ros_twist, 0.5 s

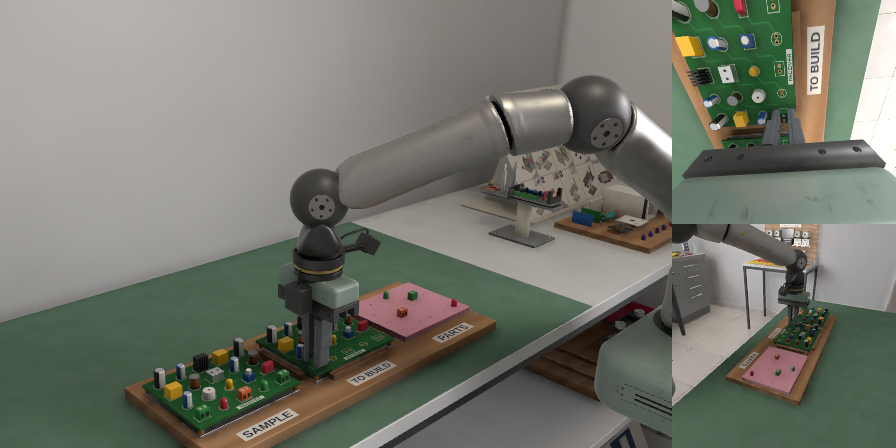R 351 580 901, 0 0 -100, -100 0 0, 9. Camera -306 1200 1397, 67 -67 -32, -70 -72 3

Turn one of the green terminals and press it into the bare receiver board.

twist: {linear: {x: 0.000, y: -0.001, z: -0.023}, angular: {x: 0.00, y: 0.00, z: 0.00}}
gripper: {position: 0.000}
